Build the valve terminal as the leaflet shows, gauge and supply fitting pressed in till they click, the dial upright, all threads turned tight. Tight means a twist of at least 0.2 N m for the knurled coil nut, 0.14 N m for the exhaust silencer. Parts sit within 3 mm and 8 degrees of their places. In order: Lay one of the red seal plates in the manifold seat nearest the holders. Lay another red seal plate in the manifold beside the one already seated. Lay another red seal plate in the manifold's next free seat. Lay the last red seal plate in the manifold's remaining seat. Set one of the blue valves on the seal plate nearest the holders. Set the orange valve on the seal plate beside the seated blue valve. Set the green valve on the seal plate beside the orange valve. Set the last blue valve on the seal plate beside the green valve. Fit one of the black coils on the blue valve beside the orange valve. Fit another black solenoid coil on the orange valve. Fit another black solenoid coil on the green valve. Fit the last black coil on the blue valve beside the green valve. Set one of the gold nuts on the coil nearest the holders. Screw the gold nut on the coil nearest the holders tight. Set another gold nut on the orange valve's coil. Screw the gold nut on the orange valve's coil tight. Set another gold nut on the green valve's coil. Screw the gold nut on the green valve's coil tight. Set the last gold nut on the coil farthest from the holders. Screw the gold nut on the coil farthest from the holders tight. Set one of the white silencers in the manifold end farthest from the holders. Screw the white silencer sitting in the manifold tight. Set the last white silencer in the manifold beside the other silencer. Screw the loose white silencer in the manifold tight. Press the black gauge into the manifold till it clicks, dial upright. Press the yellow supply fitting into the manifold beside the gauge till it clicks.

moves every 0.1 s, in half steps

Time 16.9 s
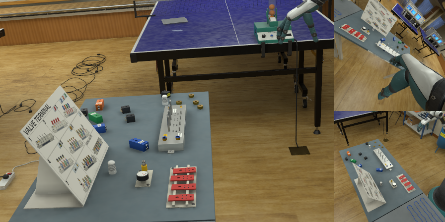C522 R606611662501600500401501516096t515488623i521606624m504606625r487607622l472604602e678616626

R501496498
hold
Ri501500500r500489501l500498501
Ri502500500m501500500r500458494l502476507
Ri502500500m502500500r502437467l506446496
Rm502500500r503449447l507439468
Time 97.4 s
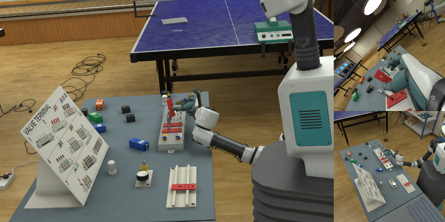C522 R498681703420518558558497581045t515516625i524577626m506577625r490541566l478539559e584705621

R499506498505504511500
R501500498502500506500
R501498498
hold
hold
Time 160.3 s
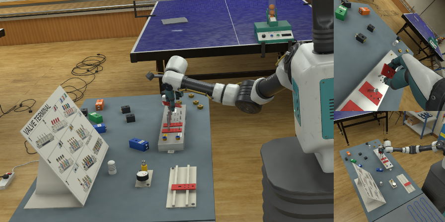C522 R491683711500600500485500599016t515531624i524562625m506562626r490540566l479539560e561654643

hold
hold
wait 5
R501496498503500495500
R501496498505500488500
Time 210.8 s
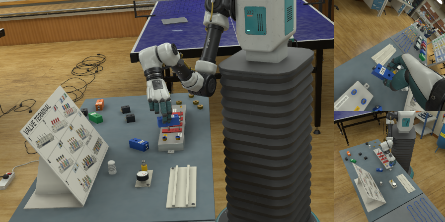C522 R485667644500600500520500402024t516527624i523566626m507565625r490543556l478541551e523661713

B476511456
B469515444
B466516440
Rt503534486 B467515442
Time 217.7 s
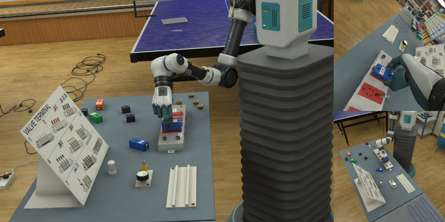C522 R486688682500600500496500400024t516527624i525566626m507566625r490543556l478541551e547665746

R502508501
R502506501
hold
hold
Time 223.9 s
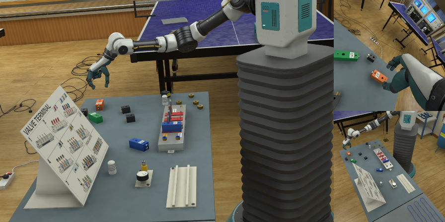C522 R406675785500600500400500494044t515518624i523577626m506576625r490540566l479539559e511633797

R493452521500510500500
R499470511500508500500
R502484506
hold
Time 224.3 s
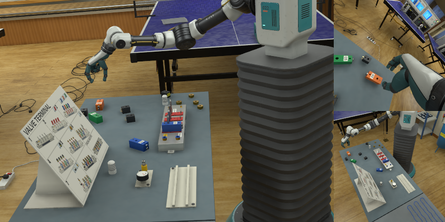C522 R405670787500600500400500499044t515518624i523577626m506576625r490540566l479539559e510630797

hold
hold
R502506499
R502520499
R500540500
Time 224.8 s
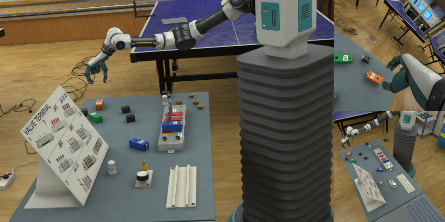C522 R405672787500600500400500499044t515518624i523577626m506576625r490540566l479539559e510631796

R496556501
R496560501
R498550501
R500536500501498502500
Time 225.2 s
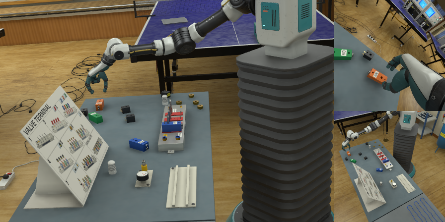C522 R403685788500600500400500499044t515518624i523577626m506576625r490540566l479539559e509634789

R502522499
hold
hold
hold
hold
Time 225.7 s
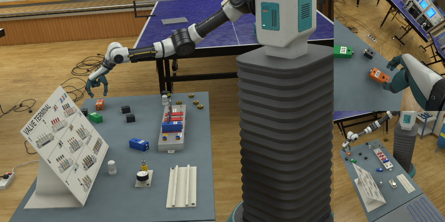C522 R403689788500600500400500498044t515518624i523577626m506576625r490540566l479539559e508634787

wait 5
R506494500
hold
hold
hold
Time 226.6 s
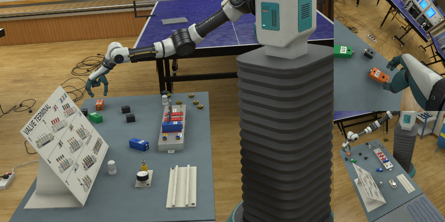C522 R403689788500600500400500498044t515518624i523577626m506576625r490540566l479539559e508634788

R504502499
R504510501500502500500
R504520501
R506526500
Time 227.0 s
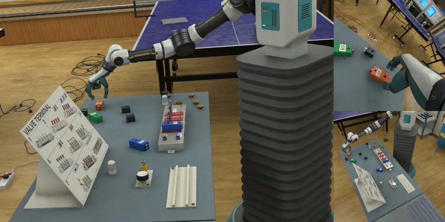C522 R403692788500600500400500499044t515518624i523577626m506576625r490540566l479539559e508634786

R504526499
R504522499
R506516498
R506508500
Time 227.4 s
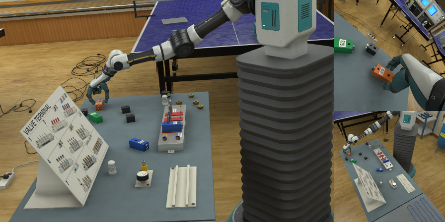C522 R403698788500600500400500499044t515518624i523577626m506576625r490540566l479539559e507634782

hold
hold
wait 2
Rt500506500i500493500m500494500
Rt500512500i500487500m500488500
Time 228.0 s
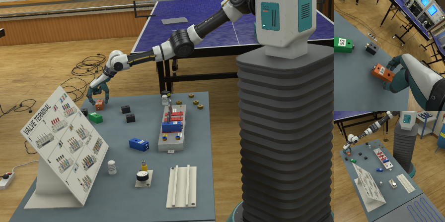C522 R403698788500600500400500499043t515518624i523576626m506576625r490540566l479539559e507634782

Rt500512500i500487500m500488500
Rt500511500i500486500m500488500
Rt501506499i500496499m500498499
Rt502520493i498491496m500493496r500501498l500500498
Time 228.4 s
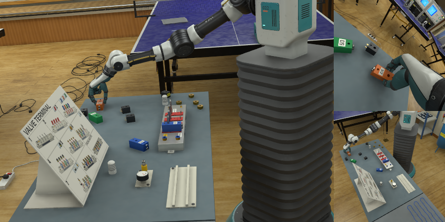C522 R403698788500600500400500499026t515524626i524565627m506565627r490540566l479539559e507634782

Rt504534486i497486493m499488493r500500497
Rt504535485i497483493m499485493l501500497
R506492498t504535486i498480493m499483493r500500497
R506480498t504534486r500500497l501500498
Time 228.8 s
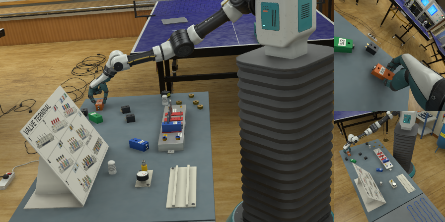C522 R403698788500600500400500499024t515527624i524566625m506566625r490540563l479539556e507634782

R504464501r500500497l500500498
R505438503r500500497l500500498
R506414500
R512402492498496501500r500501497l500501498
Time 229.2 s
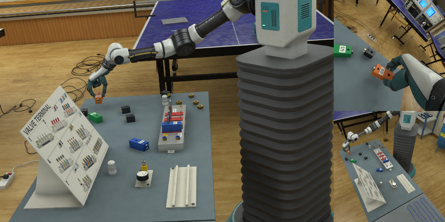C522 R403687789500600500400500499024t515527624i525565625m506566625r491540559l479539554e509634789

R521398484498492501500
R538408465500484500500
R556424446500474500500r499501499l500501499
R571452427499464498500
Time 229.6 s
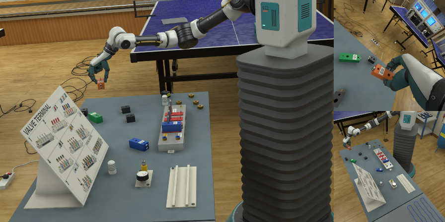C522 R409670783499600500401499490024t515527624i525565625m506566625r491541557l479540552e513630804

R583474416499460498500
R590488410498456499500r500501499l500501499
R589494408498456499500
R587496408500456500500
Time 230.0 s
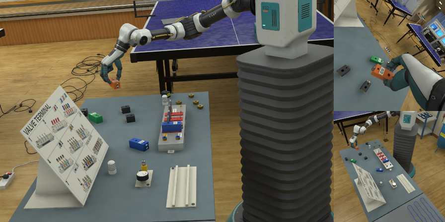C522 R428666762500600500410500457024t515527624i525565625m506566625r490542556l478542551e518624816

R587498406500456500500
R587498406498456499500
R587496406498456499500
R585496407498456501500
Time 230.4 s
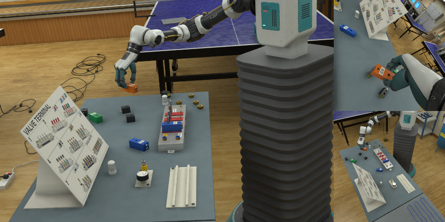C522 R446666742500600500428500430024t515527624i525565625m506566625r490542556l478542551e521629815

R587496406500456500500t506535485r500501500
R587496406500456500500
R586494404500456500500
R585496407500456500500
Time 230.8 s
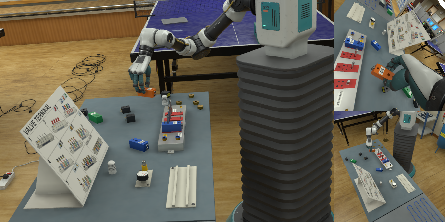C522 R465666722499600500455500411024t516527624i525566626m506566625r490543556l478542551e525647798

R585496407500456500500
R585496409499456498500
R582496412500460500500
R563506433500470500500
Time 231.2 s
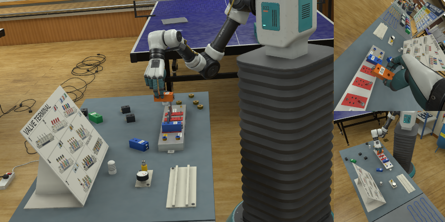C522 R482666703499600500485500401024t516527624i525566626m506566625r490543556l478542551e533661770

R542516458500480500500
R520518482499490498500
R507512496
hold
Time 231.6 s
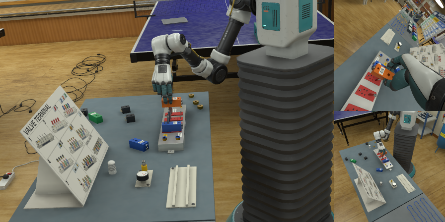C522 R487670697500600500495500400024t516527624i525566626m506566625r490543556l478542551e538664762

hold
hold
hold
hold
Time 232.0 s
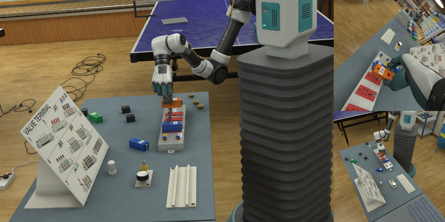C522 R487670697500600500494500400024t516527624i525566626m506566625r490543556l478542551e539664762

R502496499
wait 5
R502498499
hold
hold
R502496499
hold
hold
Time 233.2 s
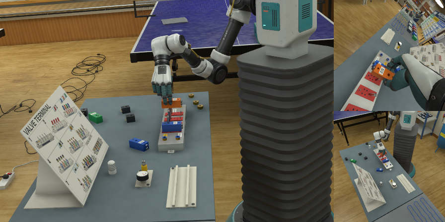C522 R487670697500600500494500400024t516527624i525566626m506566625r490543556l478542551e539664762

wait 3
R502500499501500502500
R500506500
R502508499
R502506499
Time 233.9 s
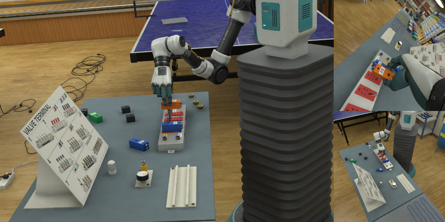C522 R487672697500600500494500400024t516527624i525566626m506566625r490543556l478542551e539664762

R502504499
R502504499t504535485i496479492
R502506499
R504506499
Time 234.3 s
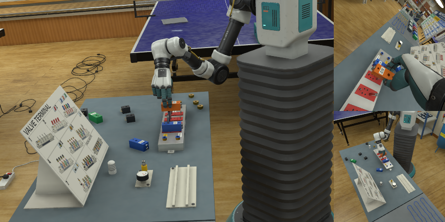C522 R487674697500600500494500400024t516527624i525566626m506566625r490543556l478542551e540665762

hold
hold
hold
R502504499
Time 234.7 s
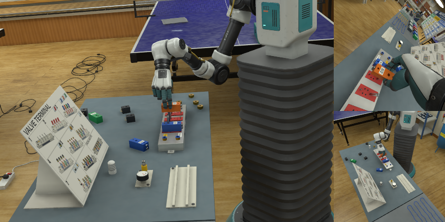C522 R487675697500600500494500400024t516527624i524566626m506566625r490543556l478542551e540665762

R502512499
R502510499
hold
hold
R502502499
